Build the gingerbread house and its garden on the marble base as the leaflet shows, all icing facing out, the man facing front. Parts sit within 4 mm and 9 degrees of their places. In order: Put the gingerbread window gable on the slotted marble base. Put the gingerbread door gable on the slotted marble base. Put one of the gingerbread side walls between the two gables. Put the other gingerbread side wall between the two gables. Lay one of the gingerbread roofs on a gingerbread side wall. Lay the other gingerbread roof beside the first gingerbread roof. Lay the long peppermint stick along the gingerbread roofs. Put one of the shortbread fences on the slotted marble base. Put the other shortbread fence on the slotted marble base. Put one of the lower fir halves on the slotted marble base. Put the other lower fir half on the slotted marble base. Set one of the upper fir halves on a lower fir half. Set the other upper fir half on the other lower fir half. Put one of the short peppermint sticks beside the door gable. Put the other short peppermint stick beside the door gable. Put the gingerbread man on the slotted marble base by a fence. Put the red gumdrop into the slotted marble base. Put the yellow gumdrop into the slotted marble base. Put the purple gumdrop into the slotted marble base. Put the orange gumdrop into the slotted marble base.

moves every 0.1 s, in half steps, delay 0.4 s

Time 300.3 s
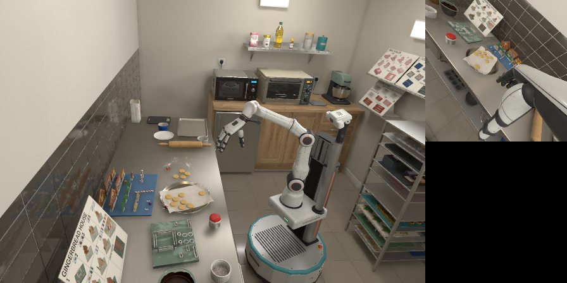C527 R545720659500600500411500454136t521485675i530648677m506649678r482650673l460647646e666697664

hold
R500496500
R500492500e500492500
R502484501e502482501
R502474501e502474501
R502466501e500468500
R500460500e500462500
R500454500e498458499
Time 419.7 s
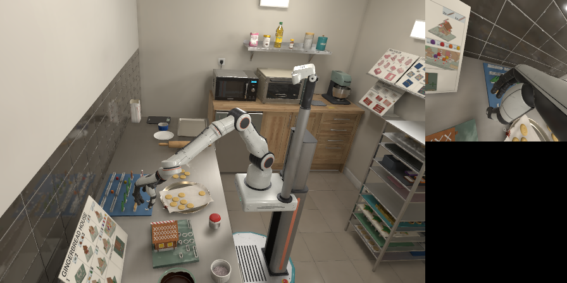C527 R427743535495600496409497542035t522536677i533593678m509590678r486557593l470555585e542637578

R460528553502466501500t500507498i500496499m500496498r500500497l501501497
R458528550504468501500t499502500i501500500m500500499r500500501l501500500
R463522543503474503500i500501500m500501500r500500501
R473516535501480503500m500502501
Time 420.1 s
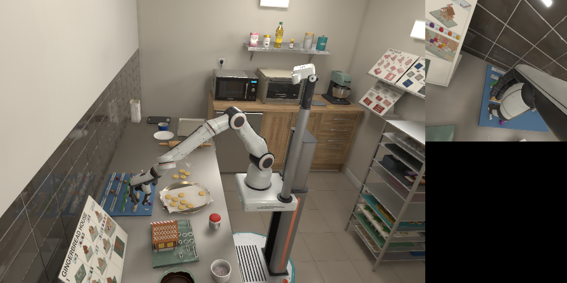C527 R418750546496600498401497516020t522545677i533586678m509586678r486557593l470555585e537638584

R488506519t500499500i500501500
R497500507
R501496503499500502500
hold
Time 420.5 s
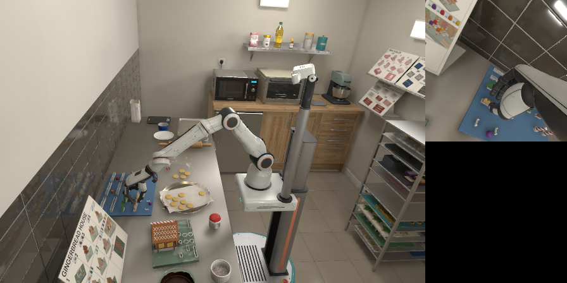C527 R410756555497600500400497494016t521548677i534585678m509585677r486557594l470555584e531641590

hold
R502518501
R502534501
R504542501
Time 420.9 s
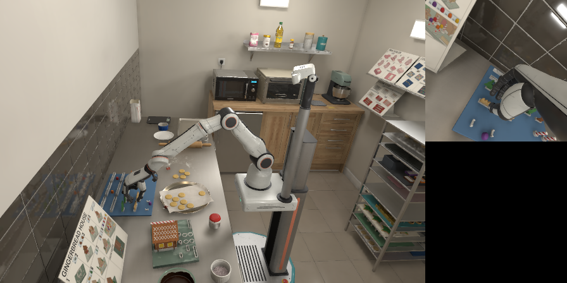C527 R408756557496600500400496491017t521547677i534586678m509586678r486557594l470555585e529642591

R501532503499500502500
R503520503
hold
hold
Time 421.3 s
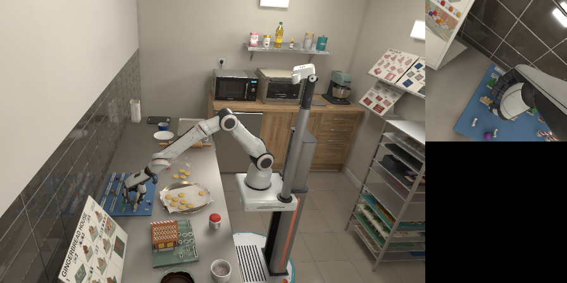C527 R408761557496600499400496491017t521547677i534586678m509586678r486557594l470555585e528643591

Rt500503500i500498500m500497500
Rt500505500i500496500m500495500
Rt500505500i500496500m500495500
Rt500505500i500495500m500495500
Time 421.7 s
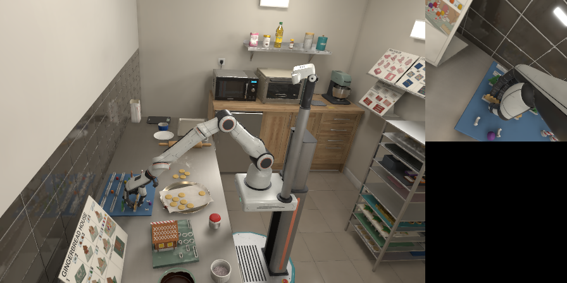C527 R409765557496600499401496491017t521547677i534586678m509586678r486557594l470555585e526645590

Rt500505500i500495500m500495500
Rt500505500i500495500m500495500
Rt500500499i500495500m500500499
Rt500503499i499499500m500498499
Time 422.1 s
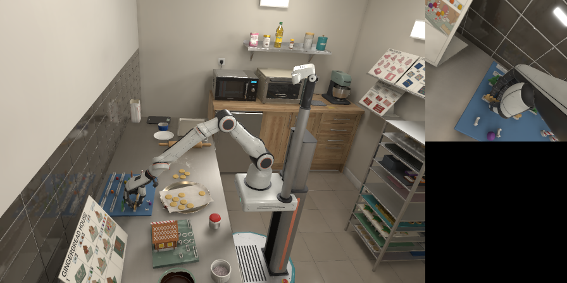C527 R409765557496600499401496491008t521552677i534582678m509581678r486557594l470555585e526645590

Rt501507498i499498499m500497498r500500498l500500498
Rt501512497i499498498m500495498r500500496l500500496
R502494501i499496498m500495498r500500496l501500496
R502478501i499495498m499494498r500500496l501501496
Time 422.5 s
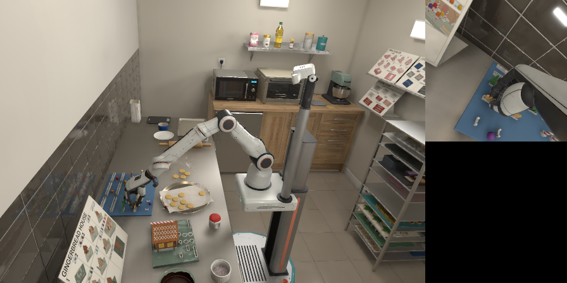C527 R408765557496600499401496491004t521553677i534577679m509578678r486557594l470555585e526645590

R505460498r500500496l501501496
R522452489500498500500r500500496
R543458478r500501496l500501497
R567472467500496500500r500501496l500501497
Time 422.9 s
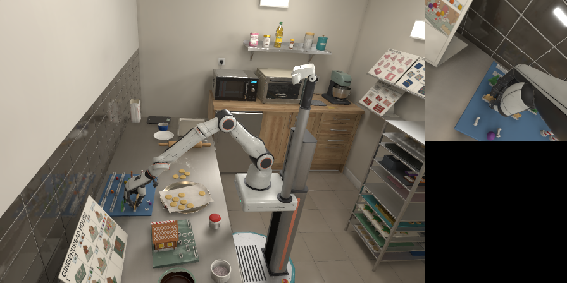C527 R409764557496600499401496491002t521555677i534578678m509578678r486557589l470556580e527644590

R586486457
R597492457501496498500r499501496l500501497
R598490460501494498500
R599488462
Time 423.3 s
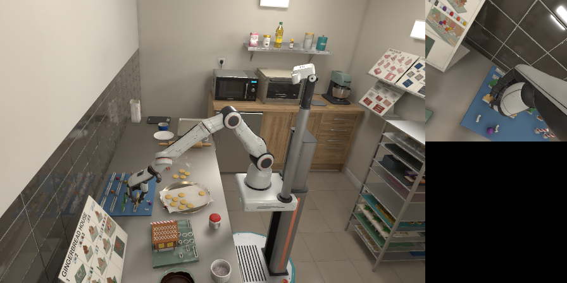C527 R415755553495600499401495490001t521555677i534578678m509578678r486557585l470557577e532640591

R599486462499496497500r500502499l500501499
R599486462499494497500
R601486463501494496500
R603486464501496496500r499502499
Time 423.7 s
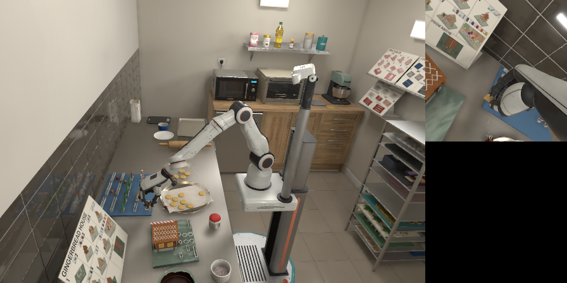C527 R435753544494600499401494486001t521555677i534578678m509578678r486558581l469558573e545632590

R599486462499496497500
R597490457500494496500
R595492450
R589498443501496496500
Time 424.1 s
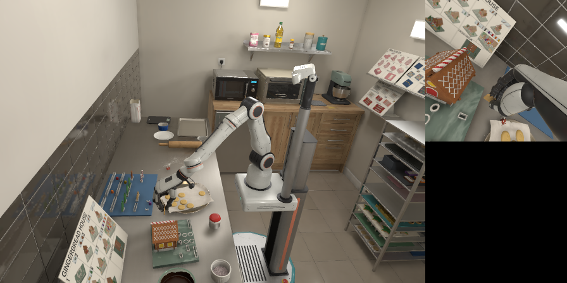C527 R456749535494600499402494483001t521555677i534578678m509578678r486560580l469559573e559625591

R584504436501496498500
R574508428499496497500
R566514421
R556522415500496496500
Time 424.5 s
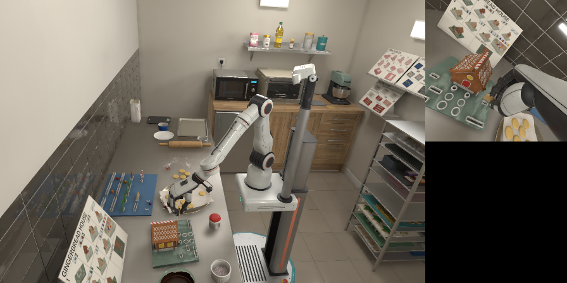C527 R476747525495600499402495480001t521555677i534578678m509578678r485561580l469559572e570622594

R545528410
R530532409
R521534409498498499500
R512528427
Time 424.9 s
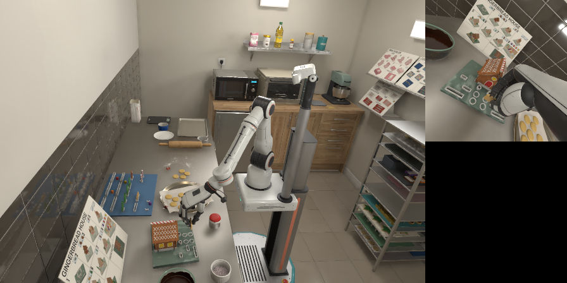C527 R491749509495600499403495478001t521555677i534578678m509578678r485561580l469559572e573622589

R506522447
R502510473
hold
R499496502
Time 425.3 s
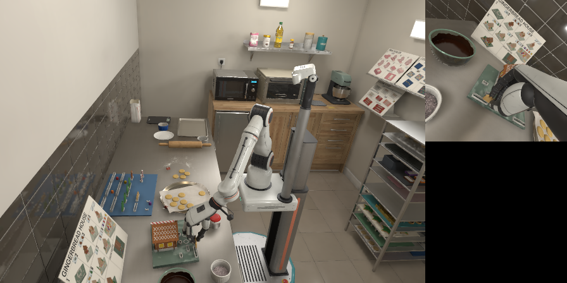C527 R498756489496600500403496477001t521555677i534578678m508577678r485561580l469559572e569628575

hold
hold
hold
R501498503497498501500
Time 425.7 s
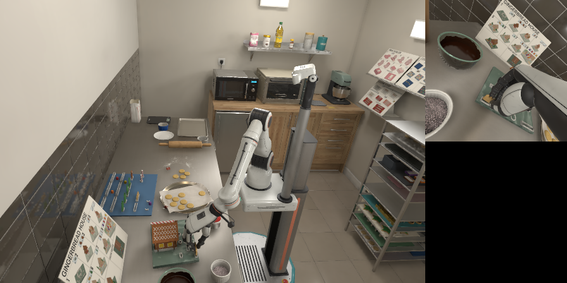C527 R498759483496600499403496477001t521555677i534578678m508577678r485561580l469559572e567631569

R501500503497496503500
R500500504497496503500
R500500504497496501500
R501504503497498501500t500510497
R501510503
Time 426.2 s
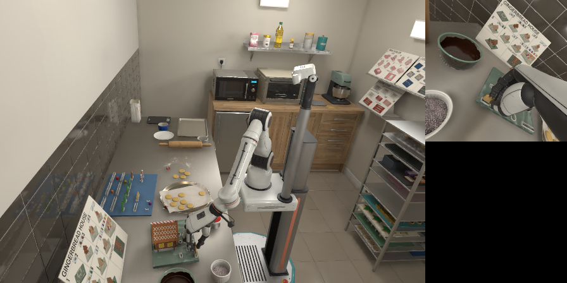C527 R498759483496600498403495476001t521555677i534578678m508577678r485561580l469559572e567631569

R501514503
R499514502
hold
hold
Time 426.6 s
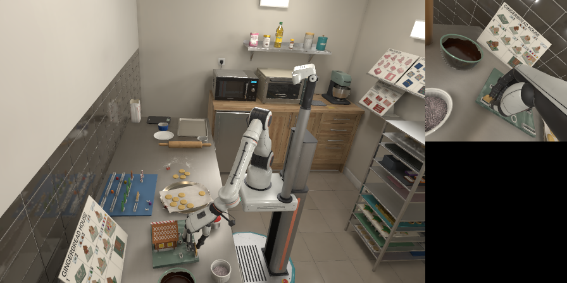C527 R498759483494600496404494474001t521555677i534578678m508578678r485561580l469559572e567630570

R502496501
R501488503
R499482502
R499480502
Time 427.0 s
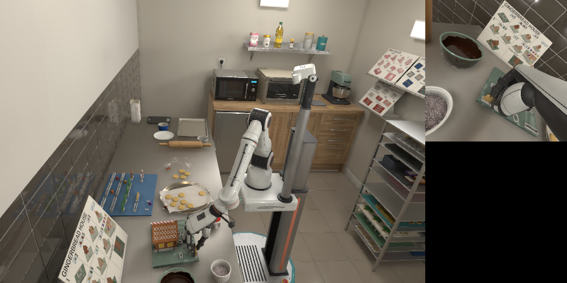C527 R498762484494600496404493474001t520555677i534578678m508577678r485561580l469559572e566631569

R499486502
R501494503
hold
hold
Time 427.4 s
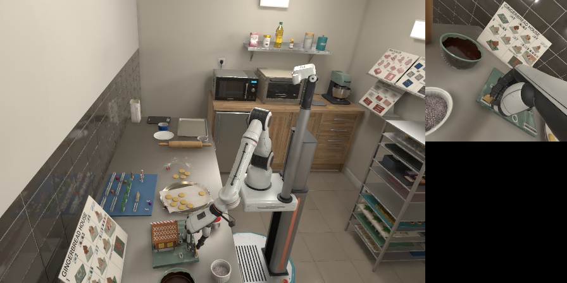C527 R498760483494600496404493474001t521555677i534578678m508578678r485561580l469559572e567630570

R502500501502500501500
R503502499506498500500
R503502499508498501500
R503500499507498503500
R503500499507498503500
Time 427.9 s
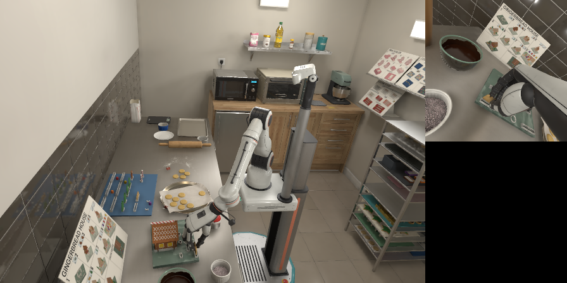C527 R498758483494600496404493474001t521555677i534578678m508578678r485561580l469559572e567630571

R503502499506498500500
R502506501504500500500
R499510502
R499512502
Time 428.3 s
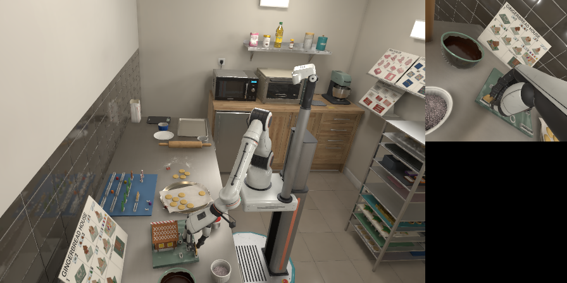C527 R498759483493600501404494472001t521555677i534578678m508578678r485561580l469559572e567631569

R501512503
R502508501
hold
hold
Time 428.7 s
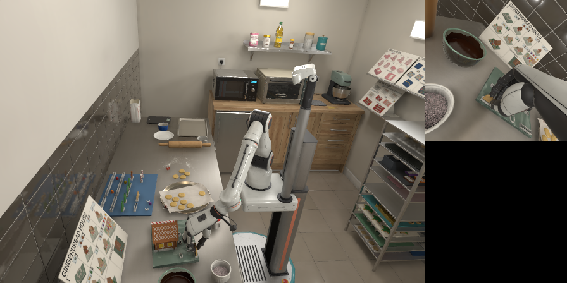C527 R498760483493600505404494472001t521555677i534578678m508578678r485561580l469559572e567632567

R502502501
R501500503
R500500504t503510497m500494497
R500500506
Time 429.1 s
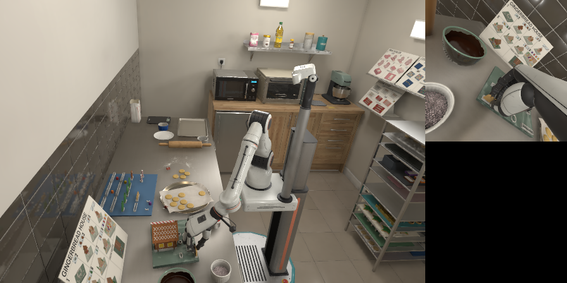C527 R498762483493600505404494472001t520555677i534578678m508578678r485561580l469559572e566633566

R500502506
R500504504
R502502501
hold
